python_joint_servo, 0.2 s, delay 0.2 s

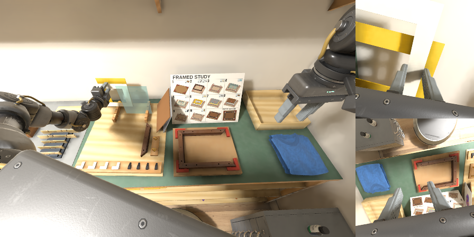R joints 133 24 -114 117 -68 32 157, 450 -170 462, 0 0 -100, -42 91 0, 50. L joints 52 63 -113 71 51 -30 4, 615 643 198, 94 32 -11, 10 4 99, 30. Torso joints 835. Base. Head 20 52. Camera 121 26 763, 58 21 -79, 34 -94 0
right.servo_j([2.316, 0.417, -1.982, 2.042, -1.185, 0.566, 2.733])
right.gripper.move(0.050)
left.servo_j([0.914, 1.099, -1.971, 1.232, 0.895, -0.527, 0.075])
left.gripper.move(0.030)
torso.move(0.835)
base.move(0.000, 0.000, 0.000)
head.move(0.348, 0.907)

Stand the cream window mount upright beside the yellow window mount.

left.servo_j([0.909, 1.088, -1.967, 1.212, 0.893, -0.523, 0.082])
left.gripper.move(0.000)
head.move(0.347, 0.907)
